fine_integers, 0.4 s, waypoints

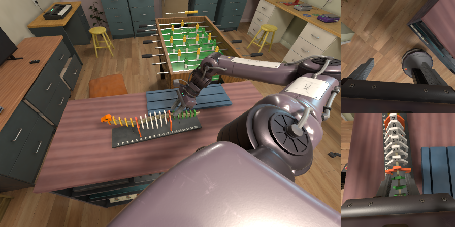R 394 -400 134, 29 45 -85, 84 -54 0, 32. L 471 365 266, 0 0 -100, 0 -100 0, 110. Base. Head -47 51. Camera 106 -56 676, 42 -46 -78, -74 -68 0
39387,-40014,13361,-24491,-13359,-7074,3204,47131,36547,26615,-31409,-9,33,11000,0,0,0,-8262,8974

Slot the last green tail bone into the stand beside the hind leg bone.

38926,-40659,18099,-24489,-13347,-7098,3204,47167,36543,26601,-31415,-8,47,11000,-7,-1,-3,-8258,8974
